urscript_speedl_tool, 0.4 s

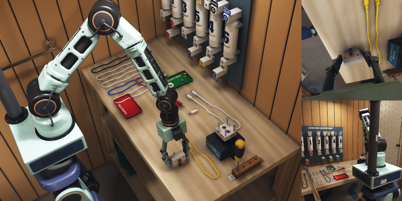R -1 1143 833, 7 99 -14, 87 1 50, 74. Base. Camera 2037, -6 70 71, 100 9 0

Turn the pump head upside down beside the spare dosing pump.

speedl(in_tool([-0.018, 0.005, -0.006, -0.01, 1.20, -0.01]), a=5)
rq_move(119)
set_base([0.000, 0.000, 0.000])
